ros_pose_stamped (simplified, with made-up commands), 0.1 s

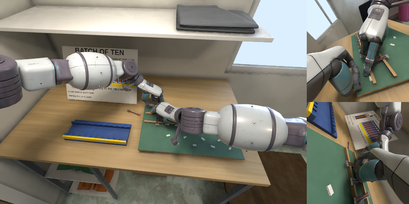R 679 -65 30, 43 -10 -90, 65 72 23, 0, tips 46 93 119, 43 131 151, 7 49 80. L 747 -6 29, -13 -6 -99, -2 100 -6, 0, tips 23 -50 132, 28 -64 135, 9 -56 79. Base. Head 0 46. Camera 201 -1 631, 70 0 -72, 0 -100 0
right_pose: {position: {x: 0.6792, y: -0.0650, z: 0.0299}, orientation: {x: 0.369, y: 0.901, z: 0.037, w: 0.225}}
right_gripper: {position: 0.0000}
right_thumb: {thumb_x: 0.0458, thumb_y: 0.0930, thumb_z: 0.1192}
right_index: {index_x: 0.0426, index_y: 0.1309, index_z: 0.1512}
right_middle: {middle_x: 0.0074, middle_y: 0.0495, middle_z: 0.0800}
left_pose: {position: {x: 0.7473, y: -0.0063, z: 0.0295}, orientation: {x: 0.010, y: -0.997, z: 0.032, w: 0.066}}
left_gripper: {position: 0.0000}
left_thumb: {thumb_x: 0.0231, thumb_y: -0.0502, thumb_z: 0.1319}
left_index: {index_x: 0.0279, index_y: -0.0644, index_z: 0.1351}
left_middle: {middle_x: 0.0088, middle_y: -0.0560, middle_z: 0.0789}
base: {forward: 0.0000, left: 0.0000, turn_left: 0.000}
head: {pan: -0.001, tilt: 0.798}

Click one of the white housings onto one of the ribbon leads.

right_pose: {position: {x: 0.6807, y: -0.0637, z: 0.0233}, orientation: {x: 0.359, y: 0.907, z: 0.007, w: 0.219}}
right_thumb: {thumb_x: 0.0448, thumb_y: 0.0947, thumb_z: 0.1175}
right_index: {index_x: 0.0476, index_y: 0.1218, index_z: 0.1533}
right_middle: {middle_x: 0.0074, middle_y: 0.0495, middle_z: 0.0799}
left_pose: {position: {x: 0.7477, y: -0.0059, z: 0.0364}, orientation: {x: 0.010, y: -0.997, z: 0.032, w: 0.068}}
left_thumb: {thumb_x: 0.0248, thumb_y: -0.0555, thumb_z: 0.1299}
left_index: {index_x: 0.0289, index_y: -0.0583, index_z: 0.1317}
left_middle: {middle_x: 0.0088, middle_y: -0.0562, middle_z: 0.0789}
base: {forward: -0.0001, left: 0.0001, turn_left: 0.000}
